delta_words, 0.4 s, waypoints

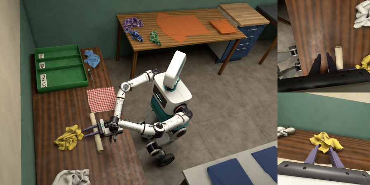R -235 1573 914, -92 21 -34, -35 0 94, 45. L -11 1484 814, 0 100 0, -94 0 -35, 23. Base. Camera 1606, 9 74 66, 99 -12 0

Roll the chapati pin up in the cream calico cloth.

R right 1 up 3 near 1 tipaway 0 L right 3 near 1
